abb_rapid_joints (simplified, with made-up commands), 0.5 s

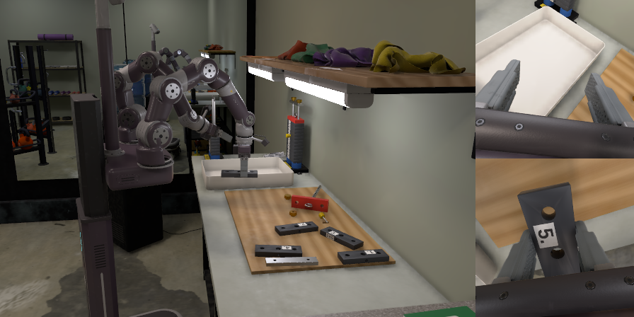R joints -10 19 36 89 0 37 -145, 445 -122 155, -1 0 -100, -43 -90 1, 50. L joints -34 -19 67 105 70 -47 150, 448 117 257, 82 28 -50, 32 -95 -1, 84. Torso joints 790. Base. Camera -273 -1617 662, 40 88 -26, 91 -42 0
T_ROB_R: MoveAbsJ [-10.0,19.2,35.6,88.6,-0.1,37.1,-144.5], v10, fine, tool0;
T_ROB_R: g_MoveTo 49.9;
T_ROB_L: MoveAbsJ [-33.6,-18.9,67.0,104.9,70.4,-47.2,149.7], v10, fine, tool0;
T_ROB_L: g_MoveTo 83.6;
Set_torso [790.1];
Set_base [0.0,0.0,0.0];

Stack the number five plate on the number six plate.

T_ROB_R: MoveAbsJ [-20.2,23.2,30.3,81.5,0.5,45.4,-158.9], v200, fine, tool0;
T_ROB_R: g_MoveTo 39.6;
T_ROB_L: MoveAbsJ [-57.1,-13.3,70.5,100.3,73.5,-50.4,154.7], v300, fine, tool0;
